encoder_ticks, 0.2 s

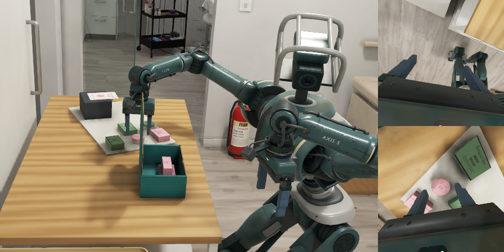R joints 116 45 -112 87 -71 89 -38, 506 -261 913, -1 0 -100, 97 -23 -1, 64. L joints 23 116 4 116 125 -103 26, 281 394 1032, 0 0 -100, 0 -100 0, 110. Torso joints 252. Base. Camera 749 1290 1639, -25 -88 -40, -97 23 8
3372,2556,775,3042,1237,3057,1616,64,2311,3370,2095,3373,3475,877,2345,110,252,0,0,2048

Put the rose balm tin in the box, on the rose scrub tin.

3348,2564,768,3058,1218,3029,1623,61,2311,3370,2096,3373,3475,877,2345,110,252,0,0,2048
